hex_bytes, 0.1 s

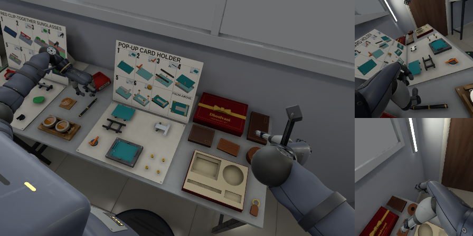R 303 461 258, 7 68 73, 98 11 -19, 96, tips 15 -12 123, 21 106 124, 4 106 125, -13 107 122, -28 104 102. L -393 682 587, 7 97 -21, -98 11 15, 12, tips 17 -28 107, 17 -67 108, 6 -43 74, -10 -40 66, -22 -39 60. Base. Camera 785, 3 82 57, 100 -4 0

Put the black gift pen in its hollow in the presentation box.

8008008008008008000008008008008008008008008008008008008008008008007DF86785C7987DA8C3DEA800800800800800800800800800800800800800800800800800800
